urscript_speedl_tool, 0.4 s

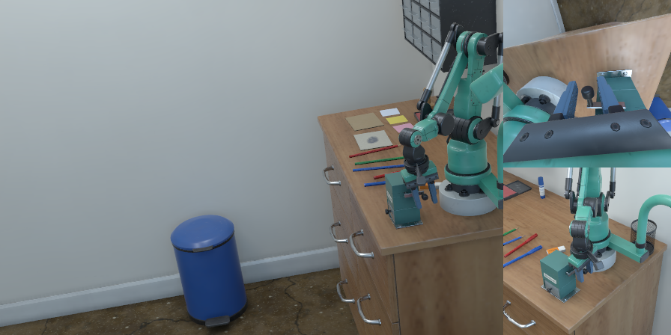R 291 834 1568, 17 98 12, -98 18 -8, 28. Camera 1688, -6 40 91, 99 15 0

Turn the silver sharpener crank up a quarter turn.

speedl(in_tool([0.000, 0.000, 0.001, 0.00, 0.00, 0.00]), a=5)
rq_move(214)
